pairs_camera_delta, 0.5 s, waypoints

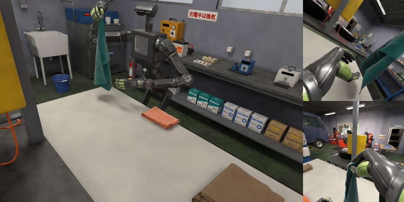R -348 -563 1290, 30 92 -26, -47 -9 -88, 0, tips 16 45 122, 23 59 126, 4 58 127, -13 49 122, -27 51 109. L -237 -154 1408, -84 -19 51, 54 -21 81, 45, tips 15 -18 125, 21 -77 125, 4 -78 125, -12 -79 122, -27 -81 109. Base. Camera 1549, 8 -88 -47

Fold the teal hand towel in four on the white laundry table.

R: position x=-1 y=-1 z=+0 rotation rx=-0.1 ry=+0.0 rz=+0.0 thumb thumb_x=+5 thumb_y=+35 thumb_z=-23 index index_x=-4 index_y=-28 index_z=-14 middle middle_x=+1 middle_y=-16 middle_z=-8 little little_x=+0 little_y=+0 little_z=+0 | L: position x=-34 y=+14 z=+16 rotation rx=+11.1 ry=-12.5 rz=+2.1 grip=-1 thumb thumb_x=+0 thumb_y=+1 thumb_z=+0 index index_x=+0 index_y=+1 index_z=+0 middle middle_x=+0 middle_y=+2 middle_z=+0 ring ring_x=+0 ring_y=+1 ring_z=+0 little little_x=+0 little_y=+2 little_z=+0 | base forward=+0 left=+0 turn_left=+0.0
